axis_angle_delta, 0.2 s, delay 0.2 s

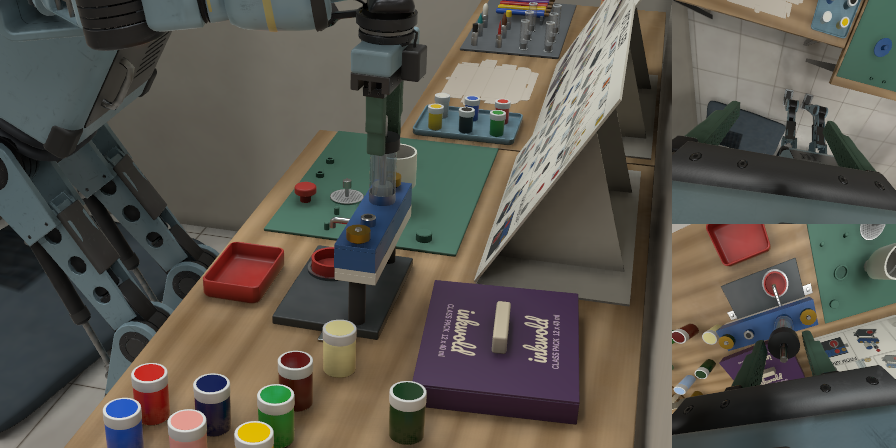R 580 -441 203, 0 0 -100, 10 100 0, 47. L 353 238 357, 0 0 -100, 0 -100 0, 110. Camera 849 -1649 703, -23 86 -45, 96 26 1

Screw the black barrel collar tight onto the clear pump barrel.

right position: 0.0 0.0 0.0; rotation: 0.00 0.00 -1.00 22.5; gripper: 3.4
left position: 0.0 0.0 0.0; rotation: 0.11 0.00 0.99 0.1
